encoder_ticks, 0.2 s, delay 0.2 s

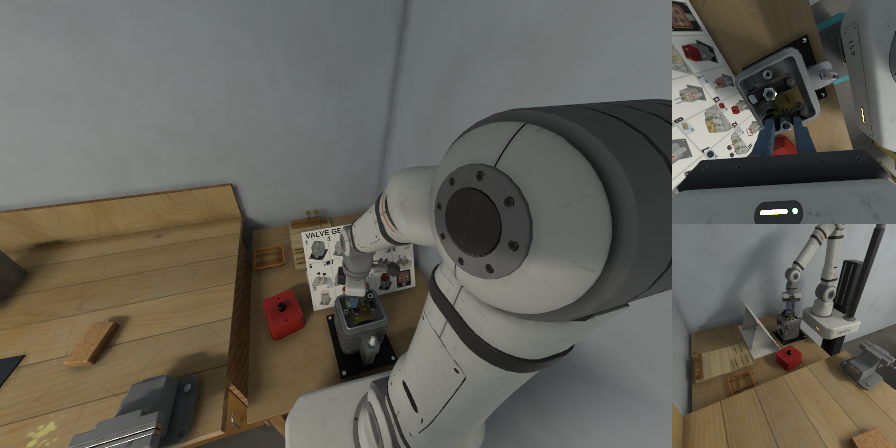R joints -2 -3 144 0 39 109, 337 10 225, 0 0 -100, -95 30 0, 26. Torso joints 523. Base. Camera 7 132 785, 75 -16 -64, -21 -98 0
2026,2016,3691,2049,2486,3291,26,523,0,0,2048

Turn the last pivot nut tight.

2025,2016,3691,2047,2485,2708,26,523,0,0,2048
